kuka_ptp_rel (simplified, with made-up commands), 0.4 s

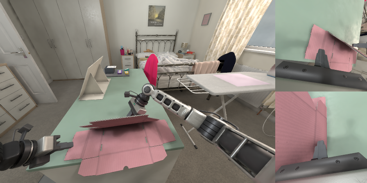R joints 56 20 -54 79 86 -83 -58, 478 -2 57, -15 59 -79, 97 23 -1, 0. L joints 40 89 -64 134 64 -34 63, 375 245 58, 49 -41 -76, 5 -86 50, 0. Torso joints 364. Base. Head -8 32. Camera 129 -13 459, 84 -12 -53, -14 -99 0

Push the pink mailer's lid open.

R: PTP_REL {A1 -0.81, A2 -1.77, A3 5.88, A4 -11.84, A5 8.67, A6 -0.89, A7 -13.32}
L: PTP_REL {A1 -0.02, A2 -0.02, A3 -0.01, A4 -0.01, A5 -0.05, A6 0.00, A7 0.03}
L: GRIP(1.1)
